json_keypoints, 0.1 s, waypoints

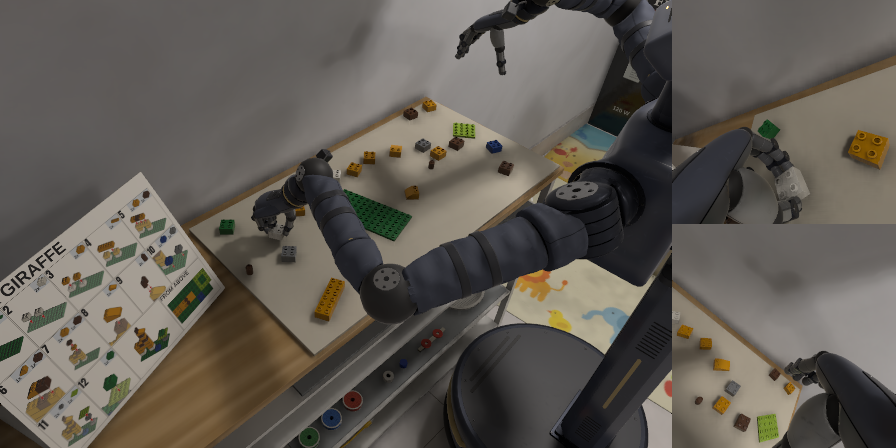R 494 -134 298, 0 0 -100, 100 0 0, 96, tips 15 -12 123, 21 106 124, 4 106 125, -13 107 122, -28 104 102. L 619 420 45, 0 0 -100, -92 -40 0, 26, tips 15 -26 124, 24 -67 125, 6 -67 125, -10 -40 60, -21 -39 54. Camera -72 937 889, 50 -51 -70, -71 -70 0
{"right": {"points": [494.0, -134.0, 417.7, 435.9, -134.0, 297.7, 551.9, -134.0, 297.6], "thumb": [14.9, -12.0, 123.1], "index": [21.1, 105.6, 124.2], "middle": [3.9, 106.3, 125.3], "ring": [-12.6, 106.7, 121.6], "little": [-28.1, 104.3, 102.2]}, "left": {"points": [618.8, 420.2, 164.9, 598.0, 410.5, 44.9, 639.9, 429.0, 44.9], "thumb": [15.4, -26.2, 124.3], "index": [23.7, -67.2, 125.1], "middle": [6.4, -66.9, 125.4], "ring": [-9.6, -40.0, 59.7], "little": [-21.1, -39.3, 54.1]}}

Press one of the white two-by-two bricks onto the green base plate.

{"right": {"points": [493.5, -134.5, 418.0, 435.5, -134.4, 298.0, 551.5, -134.4, 297.9]}, "left": {"points": [613.7, 354.6, 195.1, 599.0, 347.3, 75.2, 627.8, 360.1, 75.0], "thumb": [17.4, -54.3, 114.2], "index": [21.5, -53.7, 121.2], "middle": [5.6, -52.5, 120.1], "ring": [-9.6, -41.0, 56.7], "little": [-21.1, -40.3, 52.1]}}
